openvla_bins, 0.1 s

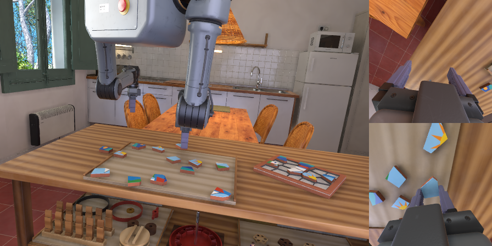R -1 93 1160, -8 97 23, -3 -24 97, 41. L -304 -84 1505, -7 97 23, 26 24 -93, 94. Base. Camera 423, 7 -97 -23

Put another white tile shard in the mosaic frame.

137 127 124 127 143 131 101 128 128 128 128 128 128 255 128 128 128
